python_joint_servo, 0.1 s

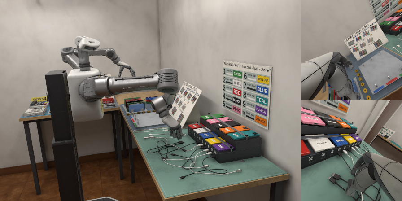R joints 88 50 -102 112 -118 89 -24, 538 -211 47, 12 8 -99, 39 -92 -3, 7, tips 17 34 122, 19 67 123, 7 47 80, -11 44 71. L joints 77 139 -73 129 -70 52 -170, 356 449 332, 0 0 -100, -100 0 0, 104, tips 9 10 133, 25 -112 135, 6 -113 135, -11 -113 131. Torso joints 712. Base. Camera 86 -1536 633, 22 95 -24, 97 -24 -5
right.servo_j([1.534, 0.870, -1.781, 1.961, -2.062, 1.559, -0.423])
right.gripper.move(0.007)
right.move_thumb(0.017, 0.034, 0.122)
right.move_index(0.019, 0.067, 0.123)
right.move_middle(0.007, 0.047, 0.080)
right.move_ring(-0.011, 0.044, 0.071)
left.servo_j([1.346, 2.422, -1.268, 2.248, -1.223, 0.901, -2.961])
left.gripper.move(0.104)
left.move_thumb(0.009, 0.010, 0.133)
left.move_index(0.025, -0.112, 0.135)
left.move_middle(0.006, -0.113, 0.135)
left.move_ring(-0.011, -0.113, 0.131)
torso.move(0.712)
base.move(0.000, 0.000, 0.000)

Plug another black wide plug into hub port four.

right.servo_j([1.527, 0.869, -1.777, 1.946, -2.057, 1.548, -0.427])
right.move_index(0.019, 0.066, 0.123)
right.move_middle(0.007, 0.047, 0.079)
